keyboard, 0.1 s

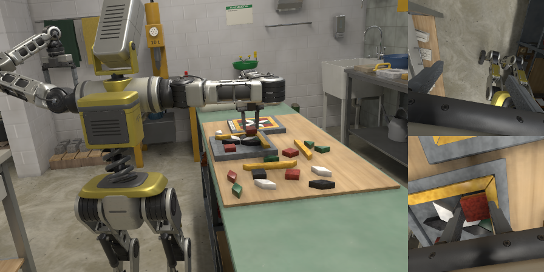R 165 422 1400, 0 100 0, 100 0 8, 44. L -621 189 1462, 0 100 0, 99 0 -11, 110. Base. Camera 1368, -2 31 95, 100 8 0

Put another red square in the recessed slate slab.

R> f2 x10
